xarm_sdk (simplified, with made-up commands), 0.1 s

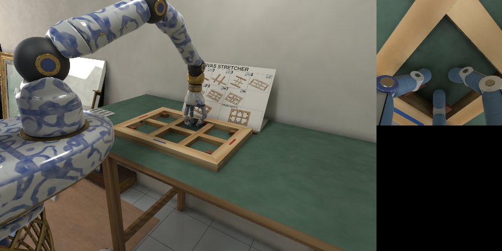R 606 -100 26, -2 0 -100, -23 97 0, 28, tips 0 -21 147, 19 12 147, -19 11 147. Base. Camera -218 -581 404, 79 49 -38, 54 -84 3
arm.set_servo_cartesian([606.4, -100.5, 26.2, 179.9, -0.9, -166.5])
arm.set_gripper_position(167)
arm.move_thumb(0.0, -21.1, 146.6)
arm.move_index(19.3, 11.6, 146.8)
arm.move_middle(-19.3, 11.1, 146.8)
base.move(0.0, 0.0, 0.0)

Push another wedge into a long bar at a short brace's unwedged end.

arm.set_servo_cartesian([609.8, -104.1, 26.9, 179.9, -0.8, -166.4])
arm.set_gripper_position(165)
arm.move_index(19.3, 11.5, 146.8)
arm.move_middle(-19.5, 11.1, 146.7)
base.move(0.0, 0.1, 0.0)
